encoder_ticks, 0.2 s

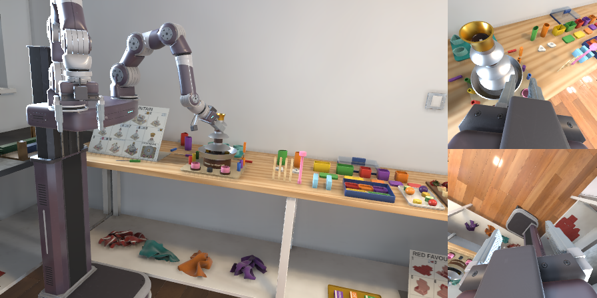R joints 46 -10 42 101 0 47 0, 277 -409 1136, 0 1 -100, -71 -70 0, 94. L joints -7 32 30 106 73 -47 -18, 486 295 1031, 44 65 -62, 81 -59 -5, 30. Torso joints 824. Base. Camera 896 -1207 1337, -24 94 -25, 96 26 6
2567,1936,2527,3194,2050,2584,2046,94,1970,2408,2391,3257,2874,1509,1843,30,824,0,0,2048

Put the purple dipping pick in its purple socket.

2567,1936,2527,3194,2051,2584,2046,94,1999,2289,2454,3386,2721,1550,1896,30,824,0,0,2048
